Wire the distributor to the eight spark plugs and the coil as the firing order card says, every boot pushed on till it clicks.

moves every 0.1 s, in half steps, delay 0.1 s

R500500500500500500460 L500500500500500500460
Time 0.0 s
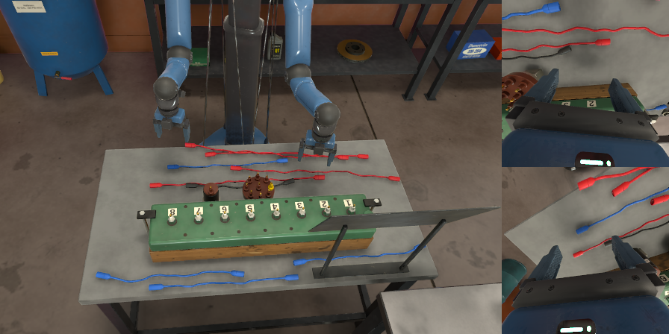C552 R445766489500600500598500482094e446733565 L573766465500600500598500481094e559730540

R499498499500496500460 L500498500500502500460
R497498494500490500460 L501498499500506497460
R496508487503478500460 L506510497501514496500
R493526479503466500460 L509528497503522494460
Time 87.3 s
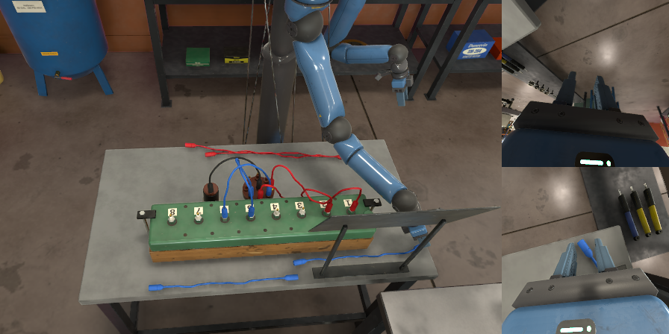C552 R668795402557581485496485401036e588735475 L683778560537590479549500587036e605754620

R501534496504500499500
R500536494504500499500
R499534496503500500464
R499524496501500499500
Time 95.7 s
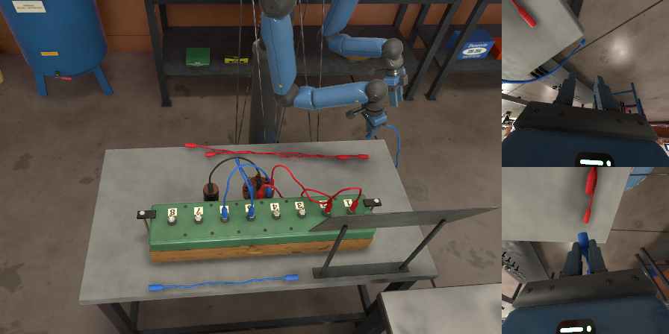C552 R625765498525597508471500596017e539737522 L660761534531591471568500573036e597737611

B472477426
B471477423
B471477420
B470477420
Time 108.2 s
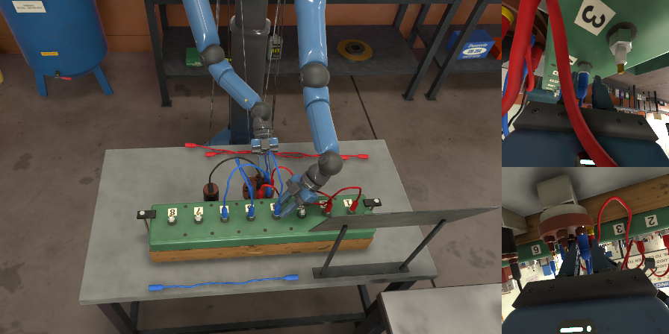C552 R531773453511551414599493508024e477731567 L539765411441576473542500409029e566704506

R497486525 L518448510
R497484528 L520434506
R497480531 L515420505
R497476531 L510412507500500500500
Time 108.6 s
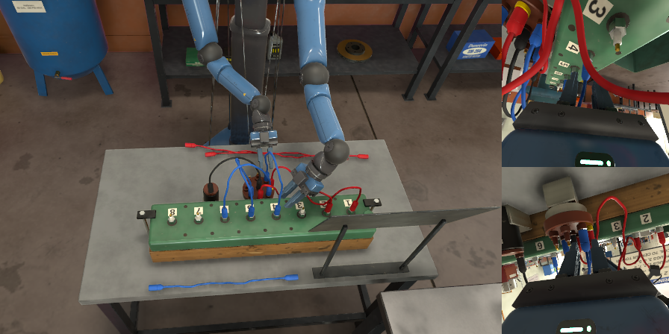C552 R530769459511551415599493508024e474734573 L543752414441576472542499409029e568708510

R498472530 L507410507
R498476524 L504412504
R500482517 L503418503
R501490507 L501436501
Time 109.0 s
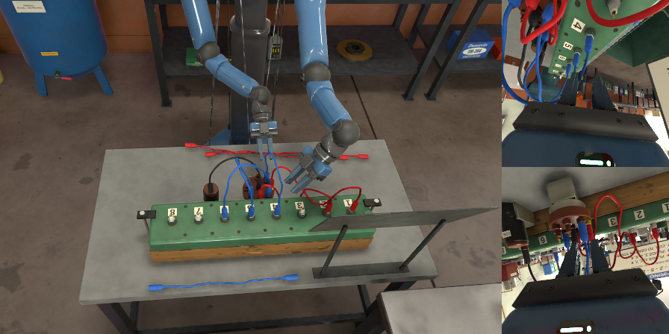C552 R530764465511551415599493508024e472735576 L544732415441576472542499409029e569706508

R501496501 L500454500
L500472500
L500484500
L500494500
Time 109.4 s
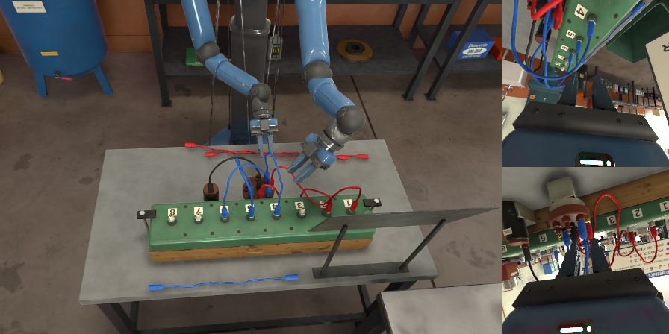C552 R530763466511551415599493508024e472735576 L544723415441576472542499409029e569704507

hold
hold
R493492504501502501512 L504494501500498500507
R483486508 L508490503500494500500
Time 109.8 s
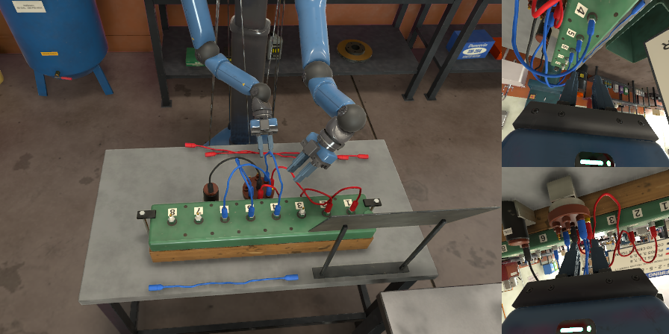C552 R530763466511551415599493508024e472735576 L544722415441576472542499409029e569704507

R461484518507504502500 L520490509500484497500
R437482530513508504500 L532494516501474496500
R417482541515512505500 L543498522503466497500
R401486548520514503500 L550502526504462496500
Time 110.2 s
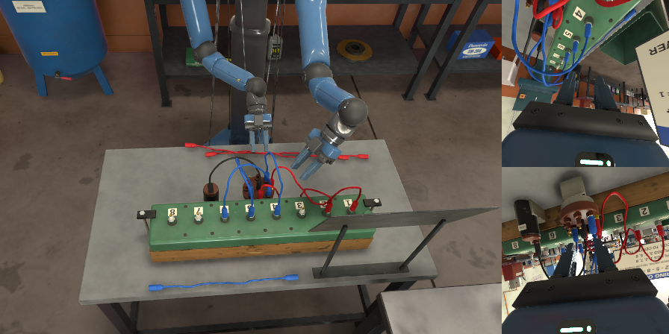C552 R519759471505557418600495503036e466737582 L550721417447577464555499416036e570709511

R396486550521516502500 L557502528506460494500
R394486549521516502500 L560502528506458494500
R394486549521516502500 L557506528504458496500
R396484550521516502500 L556506527504458496500
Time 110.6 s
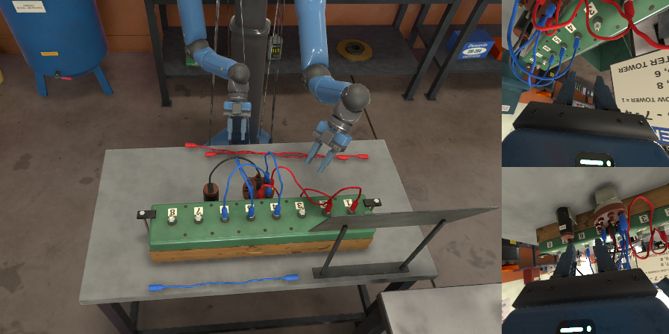C552 R500756481497567426600496493036e460739588 L561721423461580454576499435036e571715517

R396484550523516500500 L559506524503458497500
R396486550523516500500 L559508524503458497500
R396486550523516500500 L556506529506458497500
R397484552523516498500 L555500534510460499500
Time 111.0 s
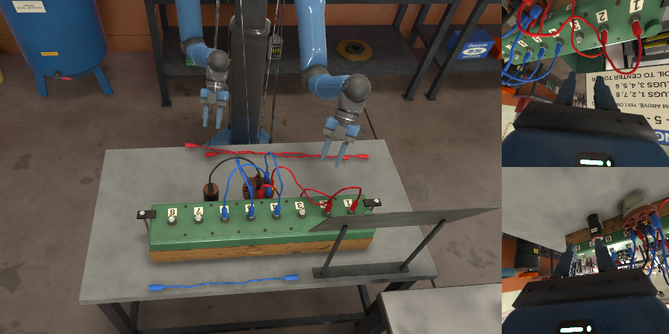C552 R477752492490579439598498481036e455739595 L574723428479582447593499462036e572720524

R401484550521516496500 L550496538516462499500
R407486548520516498500 L545494538518466499500
R423490538517512498500 L533492532516474499500
R443494527513510499500 L525494526513482499500
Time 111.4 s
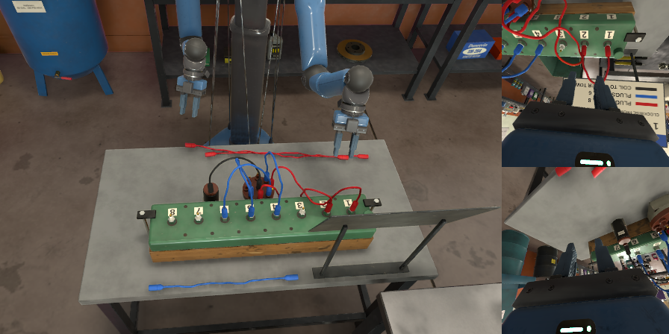C552 R456749503486587453595499470036e454739598 L585722436495587452600500490036e573721525

R466498516508506500500 L514498517508490500500
R483502508 L507502507506494500500
R494502503503502500500
hold
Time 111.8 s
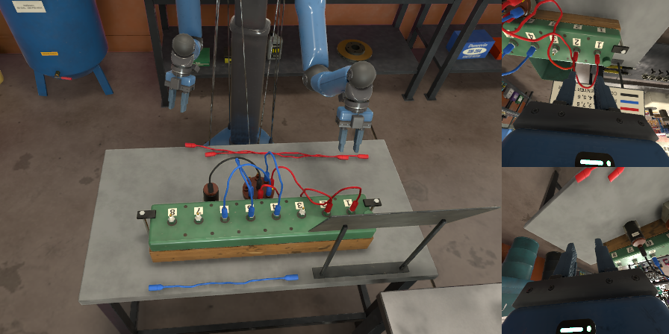C552 R448748507486590460594500466036e454739597 L589722440500591457600500500036e574720524

R499500499
hold
hold
B502499497
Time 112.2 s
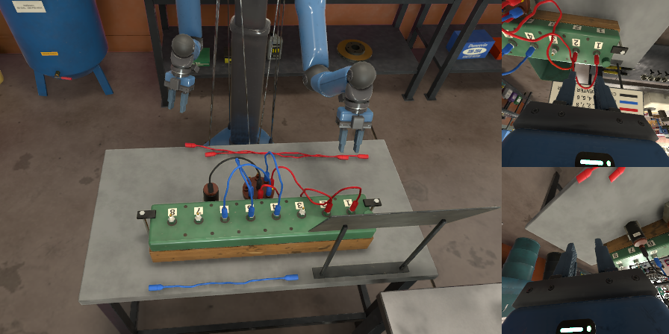C552 R447749507485591461594500466036e454739597 L589722440500591458600500500036e574720524

B507496492
B512494486
B516491481
R496504496500500500500 B520489475
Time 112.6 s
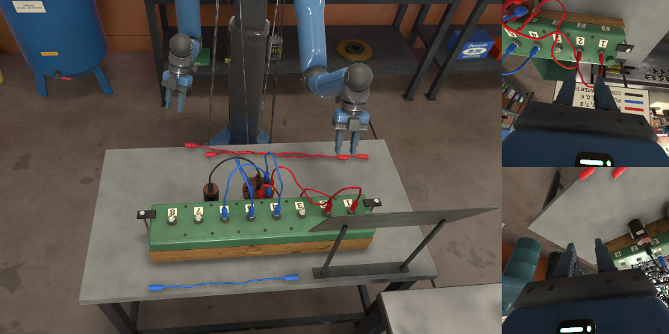C552 R442748506484591461593500463036e450739595 L582721435498591458600500497036e567720517

B524486470
B527485466
B529483463
B531482460
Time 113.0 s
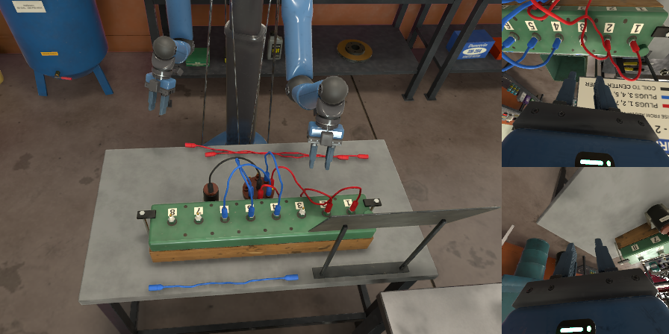C552 R427749504481591462589500455036e443739592 L560722421495591458599500489036e554720506

B533480458
B535479456
B536479455
B536479455
